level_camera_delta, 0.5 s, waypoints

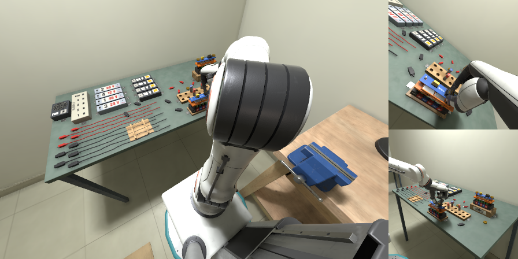R 75 474 633, -2 100 8, -50 -7 86, 3, tips 23 49 176, 22 83 178, 9 64 89, -14 61 80, -31 59 73. Base. Camera 589, 0 80 60, 100 0 0

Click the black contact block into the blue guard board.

R500501500499500500497t500499500i500499500m500500500r500500500l501500500 B500500500
